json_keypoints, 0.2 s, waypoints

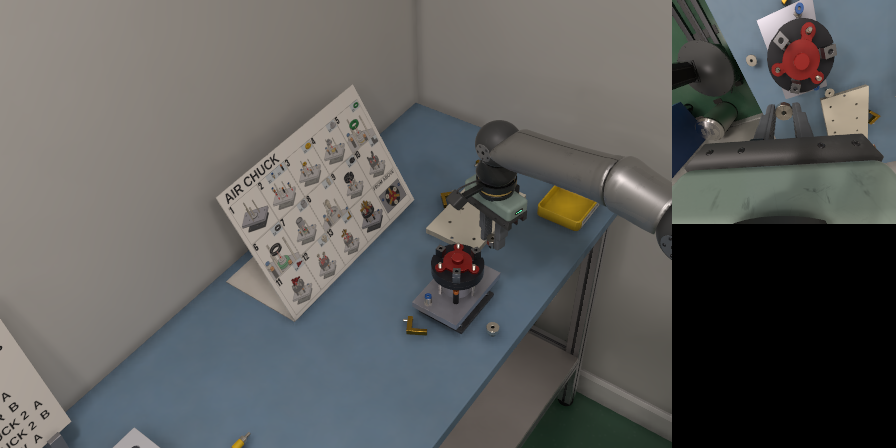R 603 86 170, 0 0 -100, 100 10 0, 23. Base. Camera -197 790 1256, 64 -31 -70, -51 -85 -9
{"arm": {"points": [603.0, 85.5, 290.1, 581.3, 83.4, 170.1, 624.5, 87.7, 170.1]}, "base": [0.0, 0.0, 0.000]}

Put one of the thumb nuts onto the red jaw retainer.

{"arm": {"points": [599.7, 104.5, 294.1, 583.9, 98.7, 174.1, 615.2, 110.2, 174.1]}, "base": [0.0, 0.1, 0.000]}
